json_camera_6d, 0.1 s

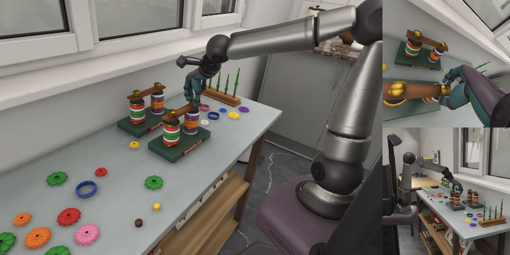R 6 -96 867, -7 85 52, -40 -51 77, 36, tips 15 22 125, 23 72 125, 6 72 125, -10 40 66, -21 39 59. Base. Camera 536, 8 -85 -53
{"arm": {"position": [0.006, -0.096, 0.867], "rotation": [-0.915, 0.155, -0.371, -0.396, -0.506, 0.766], "gripper": 0.036, "thumb": [0.015, 0.022, 0.125], "index": [0.023, 0.072, 0.125], "middle": [0.006, 0.072, 0.125], "ring": [-0.010, 0.040, 0.066], "little": [-0.021, 0.039, 0.059]}, "base": [0.000, 0.000, 0.000]}

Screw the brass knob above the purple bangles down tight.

{"arm": {"position": [0.006, -0.097, 0.867], "rotation": [-0.642, 0.364, -0.674, -0.762, -0.395, 0.513], "gripper": 0.036, "thumb": [0.015, 0.022, 0.125], "index": [0.023, 0.072, 0.125], "middle": [0.006, 0.071, 0.125], "ring": [-0.010, 0.040, 0.066], "little": [-0.021, 0.039, 0.059]}, "base": [0.000, 0.000, 0.000]}
